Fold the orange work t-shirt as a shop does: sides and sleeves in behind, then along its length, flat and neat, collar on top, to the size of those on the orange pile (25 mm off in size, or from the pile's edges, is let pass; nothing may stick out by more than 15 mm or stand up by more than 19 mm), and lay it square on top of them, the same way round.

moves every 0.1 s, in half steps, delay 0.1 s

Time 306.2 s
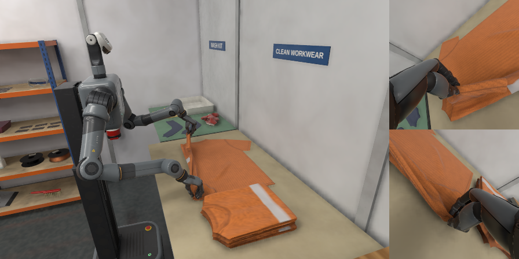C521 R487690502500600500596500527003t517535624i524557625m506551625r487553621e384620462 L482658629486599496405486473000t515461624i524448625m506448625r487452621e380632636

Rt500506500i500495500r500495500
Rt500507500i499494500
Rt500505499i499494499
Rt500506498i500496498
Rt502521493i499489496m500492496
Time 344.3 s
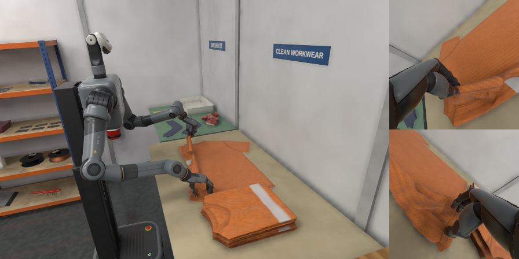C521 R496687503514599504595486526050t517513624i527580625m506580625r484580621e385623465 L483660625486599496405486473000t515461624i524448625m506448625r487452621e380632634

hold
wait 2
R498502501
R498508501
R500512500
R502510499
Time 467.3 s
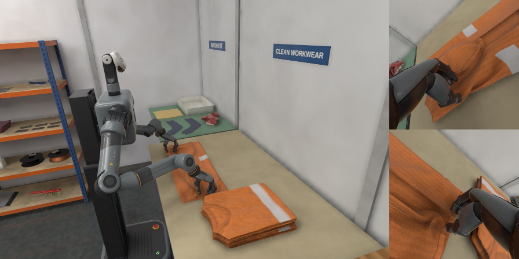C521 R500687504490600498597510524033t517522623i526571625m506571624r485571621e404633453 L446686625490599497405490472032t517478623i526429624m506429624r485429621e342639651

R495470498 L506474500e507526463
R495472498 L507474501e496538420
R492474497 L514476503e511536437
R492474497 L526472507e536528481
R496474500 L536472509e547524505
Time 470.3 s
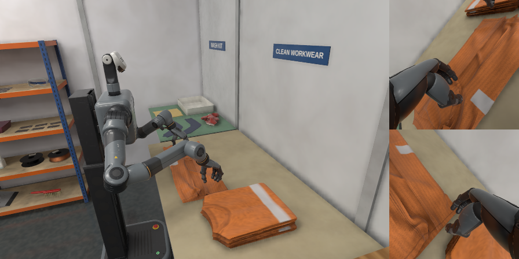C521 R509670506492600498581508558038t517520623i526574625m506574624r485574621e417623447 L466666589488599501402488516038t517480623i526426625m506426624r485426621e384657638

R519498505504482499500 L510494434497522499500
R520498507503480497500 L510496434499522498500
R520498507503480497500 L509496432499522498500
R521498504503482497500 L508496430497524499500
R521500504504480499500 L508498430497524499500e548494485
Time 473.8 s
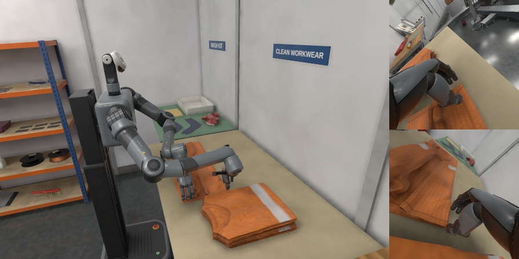C521 R530685512500600509499491600038t517520623i526574625m506574624r485574621e449627465 L476684497499600505471495596038t517480623i526426625m506426624r485426621e447622604

R488520498498504501500 L502518499
R491522499 L504518500500502500500
R494520500498504501500 L503518501
R496518500 L500516500
R496510500 L500510500
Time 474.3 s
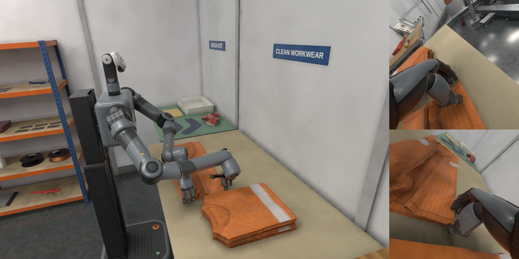C521 R527690511499600507502493600038t517520623i526574625m506574624r485574621e447628465 L476689497498600505472495596038t517480623i526426625m506426624r485426621e446623602

R498504501 L500504500
R500502500499500498500
L500502500
hold
L500500500
R500502500
Li500499501
Rt500499500
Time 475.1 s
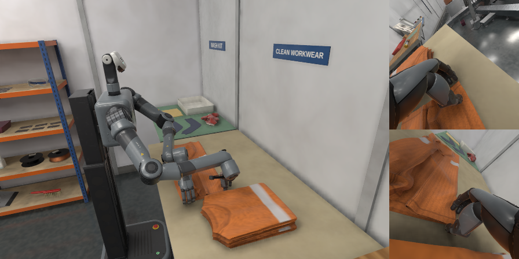C521 R527691511500600507503493600038t517520623i526574625m506574624r485574621e446629465 L476689497499600505472495596037t517480623i526427625m506426624r485426621e445623602

hold
Ri500501500 Li500498500
hold
Rt500499501
hold
hold
R502502499
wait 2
R500502500t500503500i500498501m500498501r500497500 Lt500498500i500502500m500502500r500503500
R501502502t500506499i500496500m500496500r500495500 L499502503t500495500i500505500m500505500r500505500
R500500504i499495500m500495500r500495500 L500500504498500501500r500505500
R500500506498500501500t500505500i499493500m500495500r500495500 L500500506497500499500t500496500i499505500m500505500r500505500
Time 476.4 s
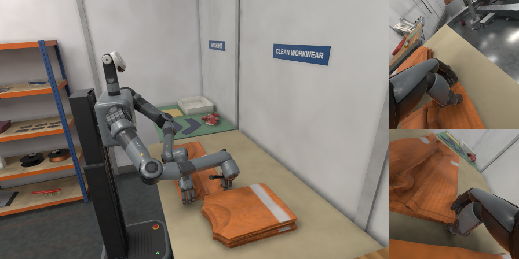C521 R527691512500600507503493600032t517523624i526572625m506571625r485571621e446629465 L476689497498600505472495596032t517477623i526429625m506430624r485429621e446624603

R500500506t500503500m500495500r500495500 L499500507t500497500i499505500m500505500r500505500
R500500506497500499500t500503500i499493499m500495500r500495500 L499500507497500499500t500497500i499506500m500505500r500505500
R500502504t500504500i499493499m500495500r500495500 L498500505t500497500i499506500m500505500r500506500
R500502504i499494500m500495500r500495500 L498502505t500496500i499506500m500505500r500506500
R500500504t500504500i500495500m500495500r500495500 L500502504t500496500i499506500m500505500r501506500
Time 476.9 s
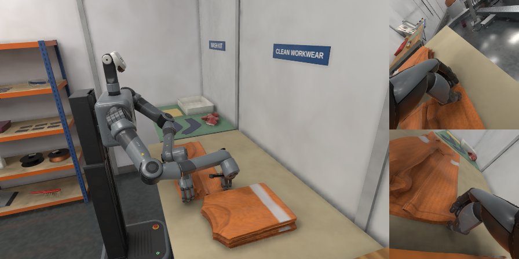C521 R527691513500600505502495600020t517528624i525564625m506564625r486564621e446629465 L476689499499600503472497596020t517473623i525437625m506436624r486436621e445625605

R500500504t500505500i499494500m500495500r500495500 L500502504t500496500i499506500m500505500r501506500
R500502506t500505500i499494500m500495500r500495500 L498502505t500496500i499506499m500505500r501506500
R500502506t500505500i499493500m500495500r500495500 L499502507t500496500i499507499m500505500r501506500
R500502504t500506500i499492499m500495500r500495500 L499500507t500495500i499506500m500505500r501506499
R500502504t500507500i499492499m500494500r500494500 L498502505t500495500i500505500m500505500r501506499
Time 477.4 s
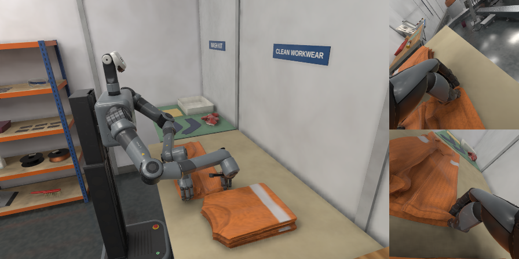C521 R527690514500600505502495600008t517533624i524557626m506557625r487556621e447629466 L476690500499600503472497596006t517468623i524446625m506444625r487446622e446625607

R500502506t500506499i499492498m500494499r501494500 L500502504t500495500i500506499m500506500r500505500
Rt500503499m500493499r500495500 Lt500495500m500506500
Rt501514496i499492497m500496498 Lt501494500
R500500500t504530489i499485494m500493496 Lt501490497i500506498m500504498
Rt506542480i498478489m500490493 L500500500t503475490i499515494m500509495
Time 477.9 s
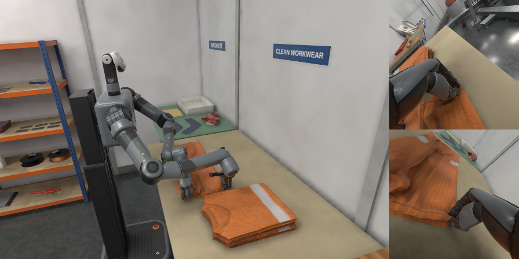C521 R527690515500600505502495600002t516533625i524551625m506552625r487548621e447629466 L475689501499600503472497596000t516464625i524449625m506450626r487452621e446625608

R500502500t507545477i498475488m500488493 Lt506462481i498523489m500513493
Lt507459478i498525487m500514492
hold
Rt508545476i498476487m500487493 Lm500514492
Rm500486493
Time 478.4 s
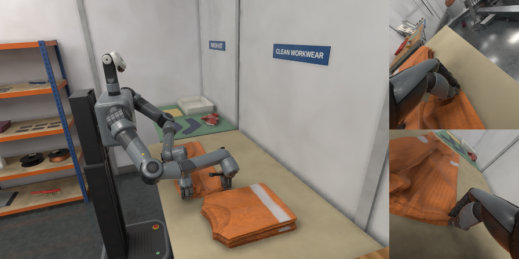C521 R527690515500600505503495600000t515535625i524550625m506552625r487548621e447629466 L475689501499600503472497596000t515462624i524453624m506450626r487452621e446625608

hold
Ri498475487
Li498522488
R501500502
R501496502 L499496503
R500492504 L498492505e509488507
R500490504 L500490504e513482510
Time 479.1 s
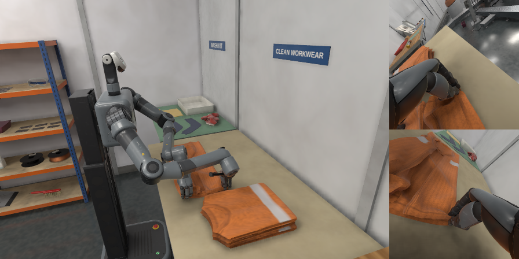C521 R527690516500600505502495600000t515535625i524552625m506553626r487548621e447629466 L475689501499600503472497596000t515462624i523453624m506450626r487452621e446625608

R500490504 L500490504e513482506
R500488504 L498490505e509486507
R498488505 L500488504
R497488503 L500488504
R499490503 L498490505
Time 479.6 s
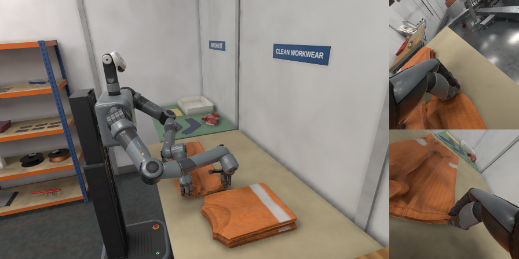C521 R527687517500600505502495600000t515535625i524552625m506553626r487548621e447629465 L475686502499600503472497596000t515462624i523453624m506450626r487452621e449621610

R500490504 L498490505
R500488504 L500490504
R500488504 L500488504
R498490505 L500488504
R498490505 L498490505
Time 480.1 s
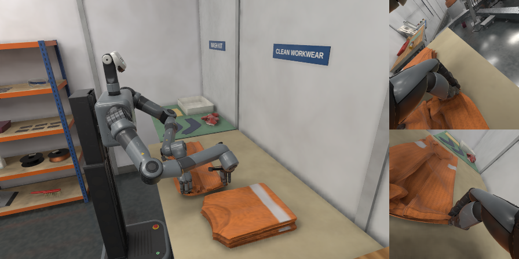C521 R527684518500600505502495600000t515535625i524552625m506553626r487548621e447628465 L475683504499600503472497596000t515462624i523453624m506450626r487452621e449620612

R500490504 L497490503
R500490504 L499492503
L501496502
hold
hold
R493494516496500500500 L494492517498498501500
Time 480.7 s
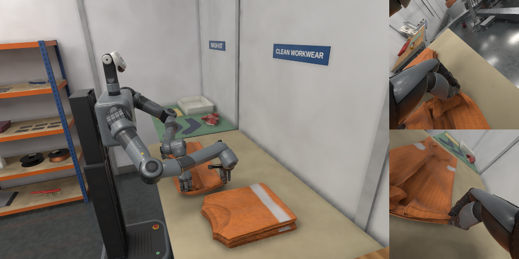C521 R527682519500600505502495600000t515535625i524552625m506553626r487548621e447628464 L475681504499600503472497596000t515462624i523453624m506450626r487452621e450620613

R487484533494498500500 L488484535496498500500
R486464546494498500500 L487466548495498498500
R485446554496498500500 L485448554
R484434556496498500500 L484436556497498499500
R484432556496498500500 L484434556496498500500
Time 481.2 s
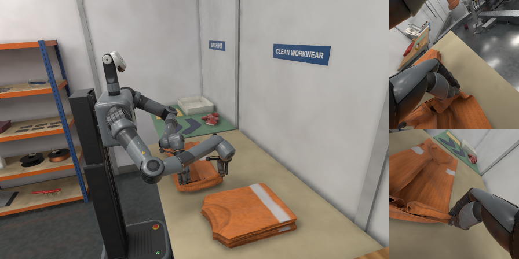C521 R524675528500600501501499600000t515535625i524551625m506553626r487548621e448627465 L472674514500600500470501596000t515462624i523453624m506450626r487453621e450619625

R485432558496496500500 L485434558
R483434561494496500500 L485432558498500501500e498466564
R485434560494498500500 L485432558497500499500e494464565
R485434558496498500500 L485434558497498499500
R484436556496498500500 L484436556498498501500
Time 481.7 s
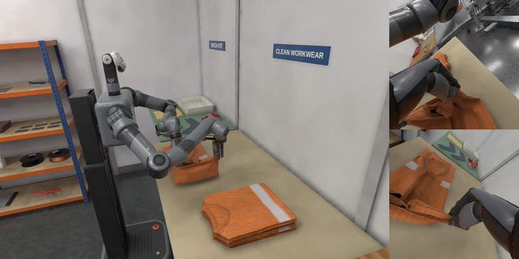C521 R520656544500600496499504600000t515535625i524551625m506553625r487548621e455623468 L468655529502600496469505595000t515462624i523453624m506450626r487453621e448612644

R485440554496498500500 L485442554498500501500
R486448546496498500500 L489448548498500501500
R490458539497498499500 L490458539498500501500
R496476521 L494476522
R499492507 L498492505500500500500
